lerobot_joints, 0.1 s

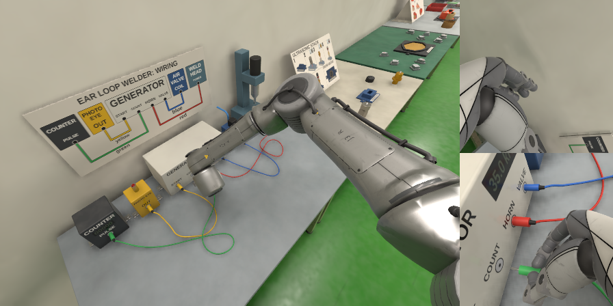R joints 78 49 -106 84 -133 56 9, 720 -278 39, 66 30 -69, 0 -92 -40, 0, tips 18 41 123, 20 62 123, 7 49 67, -11 47 60. L joints 14 54 39 121 -107 82 -73, 534 385 475, 62 -77 -14, -66 -61 44, 104, tips 9 10 133, 25 -112 135, 6 -113 135, -11 -113 131. Torso joints 742. Base. Camera 243 -50 704, 54 -45 -71, -70 -72 -7
{"right_j1.pos": 78.3, "right_j2.pos": 49.4, "right_j3.pos": -105.7, "right_j4.pos": 84.3, "right_j5.pos": -132.8, "right_j6.pos": 56.1, "right_j7.pos": 8.6, "right_grip.pos": 0, "right_thumb_x.pos": 18.0, "right_thumb_y.pos": 40.9, "right_thumb_z.pos": 122.6, "right_index_x.pos": 19.7, "right_index_y.pos": 61.7, "right_index_z.pos": 123.5, "right_middle_x.pos": 6.9, "right_middle_y.pos": 48.8, "right_middle_z.pos": 67.4, "right_ring_x.pos": -11.3, "right_ring_y.pos": 46.6, "right_ring_z.pos": 60.0, "left_j1.pos": 13.7, "left_j2.pos": 54.2, "left_j3.pos": 38.5, "left_j4.pos": 121.0, "left_j5.pos": -107.2, "left_j6.pos": 81.7, "left_j7.pos": -72.5, "left_grip.pos": 100, "left_thumb_x.pos": 8.8, "left_thumb_y.pos": 9.9, "left_thumb_z.pos": 133.1, "left_index_x.pos": 24.9, "left_index_y.pos": -112.5, "left_index_z.pos": 134.8, "left_middle_x.pos": 6.5, "left_middle_y.pos": -112.6, "left_middle_z.pos": 135.3, "left_ring_x.pos": -11.4, "left_ring_y.pos": -113.3, "left_ring_z.pos": 131.3, "t1.pos": 742.5, "forward.pos": 0.0, "left.pos": 0.0, "turn_left.pos": 0.0}

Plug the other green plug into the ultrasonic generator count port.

{"right_j1.pos": 78.3, "right_j2.pos": 49.3, "right_j3.pos": -105.6, "right_j4.pos": 83.9, "right_j5.pos": -132.6, "right_j6.pos": 55.9, "right_j7.pos": 8.4, "right_grip.pos": 0, "right_thumb_x.pos": 20.0, "right_thumb_y.pos": 56.9, "right_thumb_z.pos": 115.6, "right_index_x.pos": 21.9, "right_index_y.pos": 47.8, "right_index_z.pos": 116.1, "right_middle_x.pos": 7.0, "right_middle_y.pos": 48.0, "right_middle_z.pos": 67.6, "right_ring_x.pos": -11.4, "right_ring_y.pos": 46.6, "right_ring_z.pos": 60.0, "left_j1.pos": 13.7, "left_j2.pos": 54.2, "left_j3.pos": 38.5, "left_j4.pos": 121.0, "left_j5.pos": -107.2, "left_j6.pos": 81.7, "left_j7.pos": -72.5, "left_grip.pos": 100, "left_thumb_x.pos": 8.8, "left_thumb_y.pos": 9.9, "left_thumb_z.pos": 133.1, "left_index_x.pos": 24.9, "left_index_y.pos": -112.5, "left_index_z.pos": 134.8, "left_middle_x.pos": 6.5, "left_middle_y.pos": -112.5, "left_middle_z.pos": 135.3, "left_ring_x.pos": -11.4, "left_ring_y.pos": -113.3, "left_ring_z.pos": 131.3, "t1.pos": 742.5, "forward.pos": 0.0, "left.pos": 0.3, "turn_left.pos": 0.0}
